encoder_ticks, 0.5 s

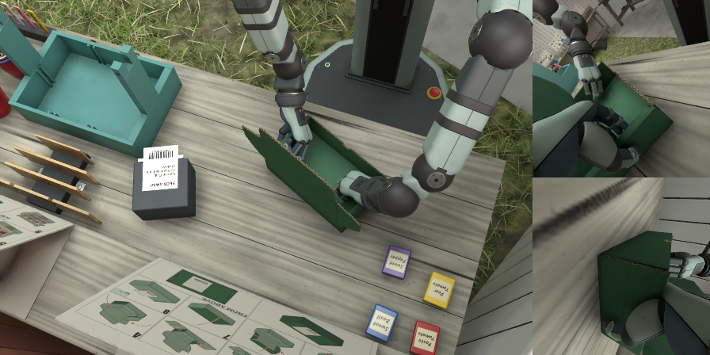R joints 114 -1 16 118 -3 55 -85, 498 -93 21, 64 -34 -69, 41 91 -7, 16, tips 13 24 104, 19 51 105, 5 53 105, -10 40 52. L joints 105 6 15 60 -25 -56 -94, 545 96 42, 3 8 -100, 39 92 9, 28, tips 14 -19 103, 18 -58 104, 4 -61 104, -11 -59 102. Torso joints 676. Base. Camera 920 149 1111, -30 -22 -93, -36 93 -10
3348,2040,2230,3396,2019,2678,1083,16,13,24,104,19,51,105,5,53,105,-10,40,52,3240,2113,2213,2733,1768,1412,980,28,14,-19,103,18,-58,104,4,-61,104,-11,-59,102,676,0,0,2048

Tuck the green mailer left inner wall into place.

3327,2031,2227,3389,2024,2712,1077,0,13,30,103,19,51,106,4,54,105,-9,39,51,3293,1994,2125,2807,1837,1519,987,13,15,-29,101,18,-57,104,4,-61,104,-11,-59,102,675,0,0,2048
